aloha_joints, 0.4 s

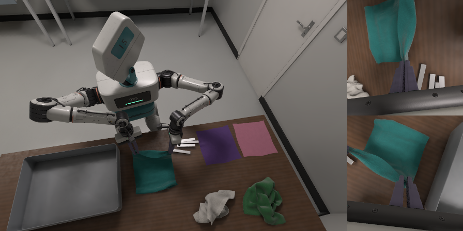R joints 140 25 -118 123 108 -61 85, 398 -70 933, 32 6 -95, 6 -100 -4, 8. L joints 106 46 -92 118 92 -78 -27, 452 122 915, 27 -19 -94, -94 15 -30, 2. Torso joints 249. Base. Camera 752 -38 1888, -46 23 -86, 35 93 6
[1.847, 0.801, -1.600, 2.056, 1.611, -1.359, -0.475, 0.02, 2.436, 0.434, -2.066, 2.150, 1.880, -1.062, 1.479, 0.06, 0.249, 0.000, 0.000, 0.000]

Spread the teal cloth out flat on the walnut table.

[1.809, 0.795, -1.654, 2.098, 1.664, -1.387, -0.438, 0.02, 2.354, 0.395, -2.077, 2.215, 1.917, -1.006, 1.509, 0.06, 0.249, 0.000, 0.000, 0.000]
